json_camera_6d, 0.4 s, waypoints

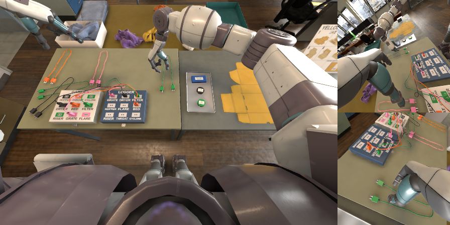R -38 -280 722, 41 54 74, -91 17 38, 20, tips 21 30 153, 22 86 155, 8 55 93. L -468 -309 496, 0 36 93, -97 24 -10, 85, tips 22 14 152, 22 -129 153, 8 -54 93. Base. Head 0 69. Camera 697, 0 -36 -93
{"right": {"position": [-0.038, -0.280, 0.722], "rotation": [-0.080, 0.827, -0.557, -0.910, 0.168, 0.379], "gripper": 0.020, "thumb": [0.021, 0.030, 0.153], "index": [0.022, 0.086, 0.155], "middle": [0.008, 0.055, 0.093]}, "left": {"position": [-0.468, -0.309, 0.496], "rotation": [0.261, 0.900, -0.348, -0.965, 0.242, -0.098], "gripper": 0.085, "thumb": [0.022, 0.014, 0.152], "index": [0.022, -0.129, 0.153], "middle": [0.008, -0.054, 0.093]}, "base": [0.000, 0.000, 0.000], "head": [-0.001, 1.198]}

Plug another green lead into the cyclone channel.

{"right": {"position": [-0.048, -0.267, 0.701], "rotation": [-0.063, 0.696, -0.715, -0.979, 0.098, 0.181], "gripper": 0.019, "thumb": [0.021, 0.030, 0.153], "index": [0.022, 0.085, 0.154], "middle": [0.008, 0.054, 0.092]}, "left": {"position": [-0.468, -0.309, 0.496], "rotation": [0.261, 0.900, -0.348, -0.965, 0.242, -0.098], "gripper": 0.085, "thumb": [0.021, 0.014, 0.152], "index": [0.023, -0.130, 0.153], "middle": [0.008, -0.054, 0.094]}, "base": [0.000, 0.000, 0.000], "head": [-0.001, 1.198]}
